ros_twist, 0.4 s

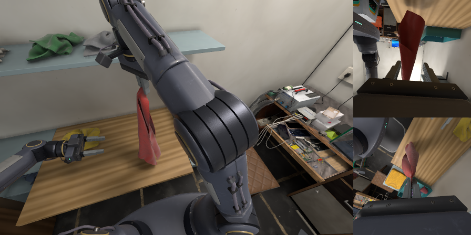R 439 -20 1310, 8 -5 -100, 77 64 3, 2. L 444 224 1053, 0 -97 -24, 100 0 0, 59. Base. Camera 49 -20 1573, 65 -19 -73, -28 -96 0

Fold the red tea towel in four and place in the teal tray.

right_twist: {linear: {x: -0.002, y: -0.003, z: 0.009}, angular: {x: -0.12, y: -0.07, z: 0.62}}
right_gripper: {position: 0.000}
left_twist: {linear: {x: 0.000, y: 0.000, z: 0.000}, angular: {x: 0.00, y: 0.00, z: 0.00}}
left_gripper: {position: 0.059}
cmd_vel: {linear: {x: 0.000, y: 0.000}, angular: {z: 0.000}}
